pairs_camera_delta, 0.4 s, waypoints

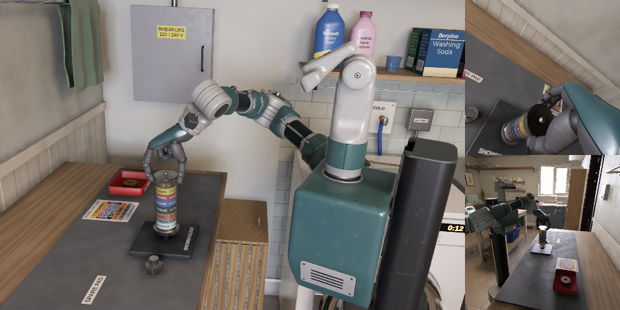R -163 52 968, -5 94 34, -98 -11 14, 50, tips 16 11 125, 24 76 125, 6 76 125, -10 43 56, -22 41 51. Base. Camera 580, 5 -94 -34

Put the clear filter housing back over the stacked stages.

position x=+0 y=+14 z=+5 rotation rx=+0.1 ry=+0.1 rz=-0.4 grip=-15 thumb thumb_x=+3 thumb_y=+38 thumb_z=-9 index index_x=-3 index_y=-19 index_z=-4 middle middle_x=+0 middle_y=-18 middle_z=-5 ring ring_x=+0 ring_y=+0 ring_z=+0 little little_x=+0 little_y=+0 little_z=+0 | base forward=+0 left=+0 turn_left=+0.0
